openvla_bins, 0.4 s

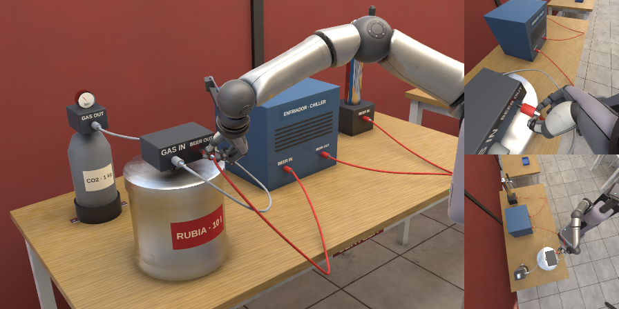R -40 5 1118, -65 54 54, 72 22 65, 11, tips 13 23 104, 13 56 105, 6 37 60, -8 34 55. Base. Camera 749, -4 -91 -41

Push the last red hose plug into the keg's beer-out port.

130 128 125 128 128 128 5 128 131 129 129 124 128 128 128 128 128 128 128 128 128 128
